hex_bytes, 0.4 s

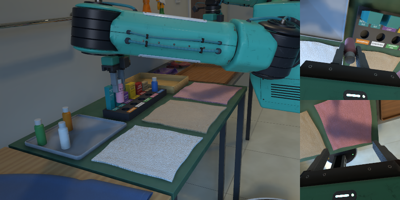R 269 184 1269, 0 100 0, 57 0 82, 110. L -129 288 970, 0 100 -1, 48 1 88, 28. Base. Camera 1173, -2 33 94, 100 6 0

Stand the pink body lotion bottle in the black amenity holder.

800804801800800800000836BB07FC800800800C7C800800800
